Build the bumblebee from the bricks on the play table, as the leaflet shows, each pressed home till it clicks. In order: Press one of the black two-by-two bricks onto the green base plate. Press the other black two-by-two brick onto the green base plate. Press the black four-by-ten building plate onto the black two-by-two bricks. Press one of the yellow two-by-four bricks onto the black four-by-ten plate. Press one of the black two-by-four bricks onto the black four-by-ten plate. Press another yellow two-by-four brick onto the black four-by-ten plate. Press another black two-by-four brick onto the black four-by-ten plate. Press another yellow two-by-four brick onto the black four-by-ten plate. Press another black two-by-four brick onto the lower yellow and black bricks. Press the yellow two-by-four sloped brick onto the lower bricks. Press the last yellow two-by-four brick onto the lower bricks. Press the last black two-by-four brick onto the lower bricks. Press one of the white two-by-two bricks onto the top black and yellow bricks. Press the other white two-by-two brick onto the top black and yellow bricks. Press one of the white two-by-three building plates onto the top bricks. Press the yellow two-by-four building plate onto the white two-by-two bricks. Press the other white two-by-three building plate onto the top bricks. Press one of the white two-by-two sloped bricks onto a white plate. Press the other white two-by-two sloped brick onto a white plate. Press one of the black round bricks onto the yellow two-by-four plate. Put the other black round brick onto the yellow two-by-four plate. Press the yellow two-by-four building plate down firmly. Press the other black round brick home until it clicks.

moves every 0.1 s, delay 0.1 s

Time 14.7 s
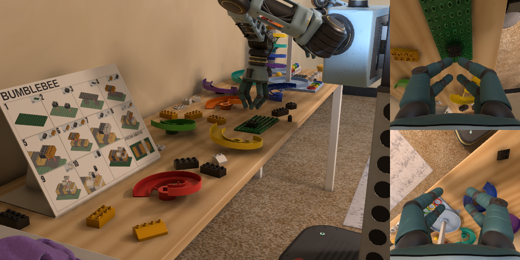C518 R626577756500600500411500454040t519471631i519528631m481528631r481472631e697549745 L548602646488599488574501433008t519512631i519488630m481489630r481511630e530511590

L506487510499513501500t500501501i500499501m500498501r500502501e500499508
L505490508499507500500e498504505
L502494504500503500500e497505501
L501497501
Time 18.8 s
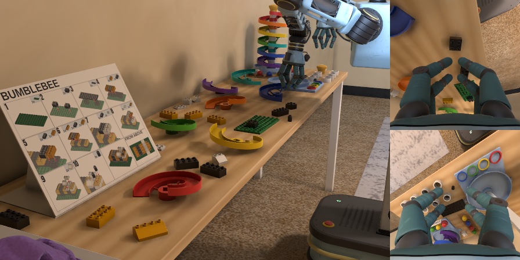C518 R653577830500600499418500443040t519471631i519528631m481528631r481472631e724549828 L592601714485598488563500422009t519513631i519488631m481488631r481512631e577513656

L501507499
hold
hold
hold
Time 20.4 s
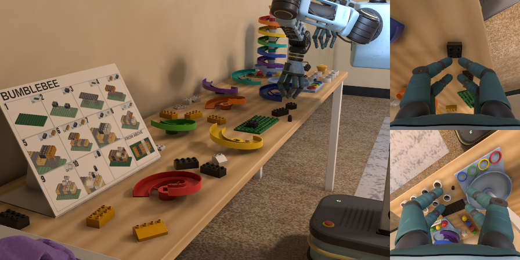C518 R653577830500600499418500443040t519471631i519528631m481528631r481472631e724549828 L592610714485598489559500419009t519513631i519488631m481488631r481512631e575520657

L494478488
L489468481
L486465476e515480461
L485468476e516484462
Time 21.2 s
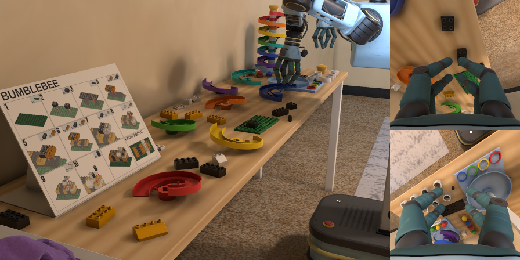C518 R653577830500600499418500443040t519471631i519528631m481528631r481472631e724549828 L585594704485598490558501419009t519513631i519488631m481488631r481512631e582512639

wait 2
L500500499
L497499496500498501500
L492498491500495502500
L486496485500492503500e508496486
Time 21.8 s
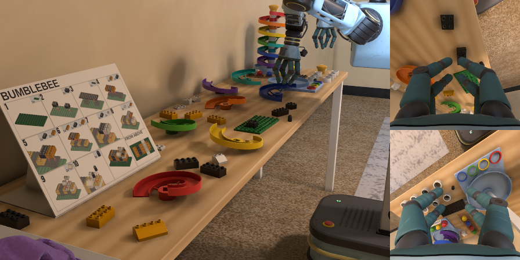C518 R653577830500600500418500443040t519471631i519528631m481528631r481472631e724549828 L585594703485598489559500419009t519513631i519488631m481488631r481512631e582512638

L480494478500489504500e512494481
L476492471500486504500e516494476
L474490465500483504500e519497470
L474490461501480504500e522501466
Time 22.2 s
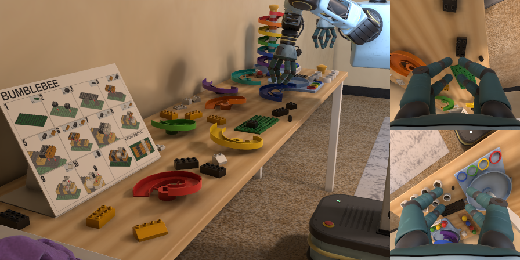C518 R653577830500600499418500443040t519471631i519528631m481528631r481472631e724549828 L579592698483598488567503426009t519513631i519488631m481488631r481512631e586511632

L476492458502478504500e525506463
L480494458504476502500e527512461
L486498460506476500500e528519460
L493503466509477498500e526529464
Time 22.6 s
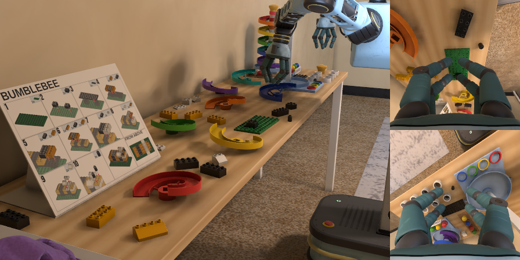C518 R653577830500600499418499443040t519471631i519528631m481528631r481472631e724549828 L569589682482597486585508448009t519513631i519488631m481488631r481512631e595513618

L499508475511480496500e524536467
L505513488513483493500
L510517503514488491500e509550484
L515519518514493490500e501554492
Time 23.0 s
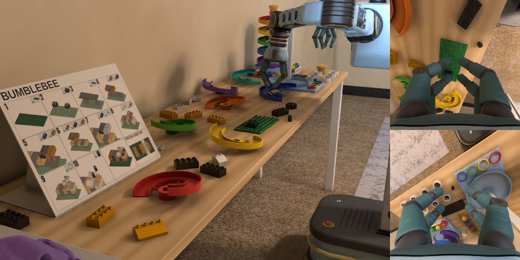C518 R653577830500600499418499443040t519471631i519528631m481528631r481472631e724549828 L568591673490599496596509472009t519513631i519488631m481488631r481512631e604526606

L519518532514498490500e492556502
L523514544514504490500e485555512
L526509555512510491500e475550523
L530506560509515493500e467540534
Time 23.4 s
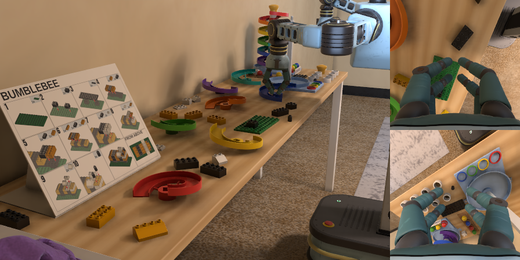C518 R653577830500600499418500443040t519471631i519528631m481528631r481472631e724549829 L573597680500599511598502479009t519513631i519488631m481488631r481512631e603546605

L531501559506519496500e464529540
L533498555503521499500e462515546
L533497547499523502500e463505548
L531497539496523505500e465495550
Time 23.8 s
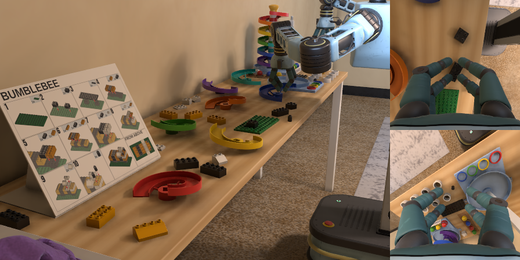C518 R653577830500600500418500443040t519471631i519528631m481528631r481472631e724549829 L585599704512597520591497458009t519513631i519488631m481488631r481512631e590558619

L527498529493522507500e468484548
L521500521492520510500e474479546
L515501513490518511500e478474541
L510501507490516512500e484472539
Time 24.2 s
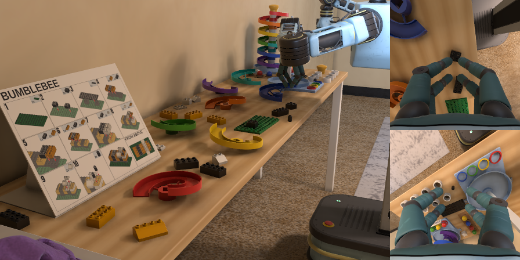C518 R653577830500600500418500443040t519471631i519528631m481528631r481472631e724549829 L594599716508599509576500435009t519513631i519488631m481488631r481512631e578554636

L505502502490513512500e488470533
L501501499491510512500e492473527
L499501497492508510500e495479522
L498500497493506508500e496484517
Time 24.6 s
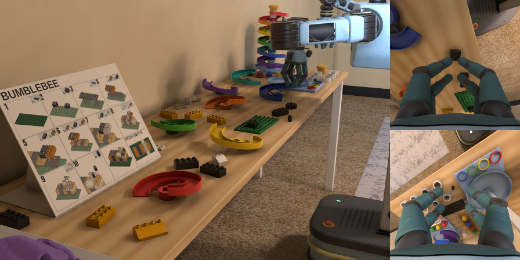C518 R653577830500600500418500443040t519471631i519528631m481528631r481472631e724549829 L596600718494600496563501423009t519513631i519488631m481488631r481512631e573544649

L498500497495504505500
L499500498498502503500
hold
hold
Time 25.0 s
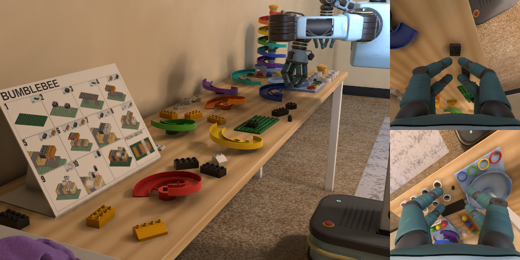C518 R653577830500600500418500443040t519471631i519528631m481528631r481472631e724549828 L595600717485598490559500419009t519513631i519488631m481488631r481512631e572540653

hold
L495497495
L490497491499499500500
L489503491
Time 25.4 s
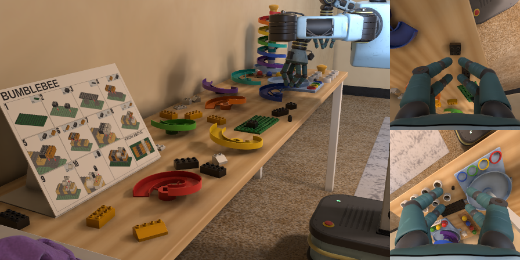C518 R653577830500600499418500443040t519471631i519528631m481528631r481472631e724549828 L594599716485598490559501419009t519513631i519488631m481488631r481512631e572540653

L492512493e501502493
L496515496
L499513498500500501500
hold
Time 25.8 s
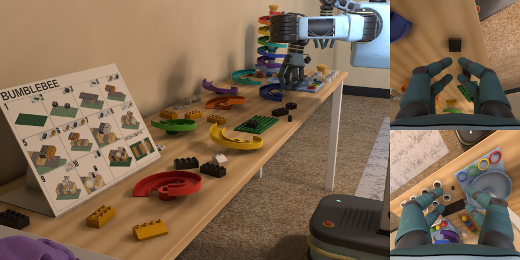C518 R653577830500600499418500443040t519471631i519528631m481528631r481472631e724549828 L592603714485598489559500419009t519513631i519488631m481488631r481512631e573540650

L501503499
hold
hold
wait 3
L501507499
